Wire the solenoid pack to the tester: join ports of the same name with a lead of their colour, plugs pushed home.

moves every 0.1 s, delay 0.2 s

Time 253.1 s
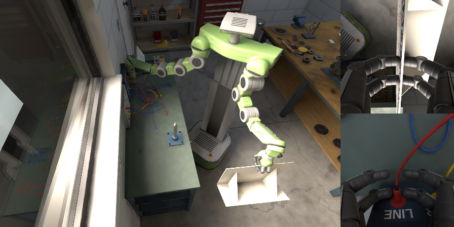C551 R409800584496600499509499400024t518480631i518520631m482520631r482480631e484738557 L636775366500600499510499401000t518513629i518498628m482498629r482513629e629738439

Rt500501500
hold
R502496500
R503492501
R507485501500500501500
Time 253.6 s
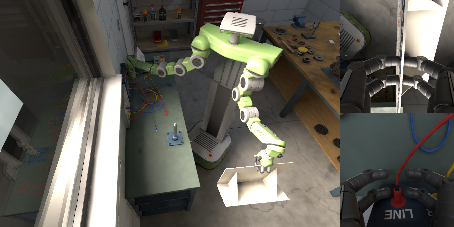C551 R409800584496600499509499400023t519481631i518520630m482520631r482481631e484738557 L636775366500600499510499401000t518513629i518498628m482498629r482513629e629738439

R512477502500500502500
R518467503500500505500
R523458503499500507500
R529451503499500508500
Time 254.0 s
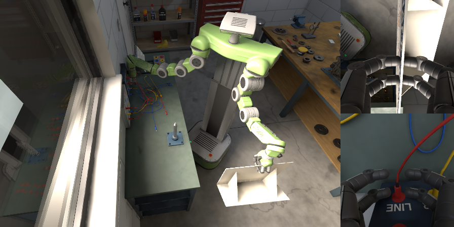C551 R412793585493600499509500400023t519481631i518520630m482520631r482481631e489742557 L636775366500600499510499401000t518513629i518498628m482498629r482513629e629738439

R532447504499500509500
R532448501498500510500
R530452496498499510500
R526461485499499509500
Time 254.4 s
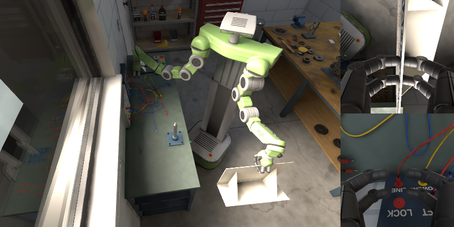C551 R423773586480598499509500400023t519481631i518520630m482520631r482481631e500745557 L636775366500600499510499401000t518513629i518498628m482498629r482513629e629738439

R522471473499499507500
R517483459499498505500
R513491448499498505500
R510497441499498504500
